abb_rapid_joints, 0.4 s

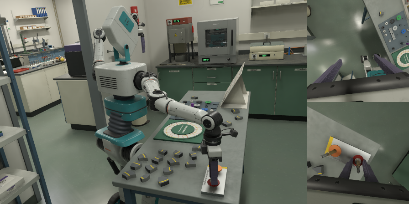R joints 95 134 -96 41 -90 86 -41, -183 -777 872, 0 0 -100, -78 -62 0, 38. L joints 157 24 -137 67 -35 107 -155, 438 243 1277, 0 0 -100, 0 -100 0, 128. Torso joints 347. Base. Camera -937 -1218 1519, 68 66 -32, 67 -73 -10
T_ROB_R: MoveAbsJ [94.7,133.7,-95.9,41.1,-90.5,85.9,-40.9], vmax, fine, tool0;
T_ROB_R: g_MoveTo 37.6;
T_ROB_L: MoveAbsJ [156.6,23.8,-137.2,66.6,-34.5,107.3,-154.6], vmax, fine, tool0;
T_ROB_L: g_MoveTo 128.0;
Set_torso [346.8];
Set_base [0.0,0.0,0.0];

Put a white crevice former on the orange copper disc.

T_ROB_R: MoveAbsJ [86.6,134.2,-87.7,41.8,-88.1,91.4,-40.7], vmax, fine, tool0;
T_ROB_L: MoveAbsJ [156.5,23.6,-137.2,66.2,-34.5,107.5,-154.7], vmax, fine, tool0;
Set_torso [345.4];
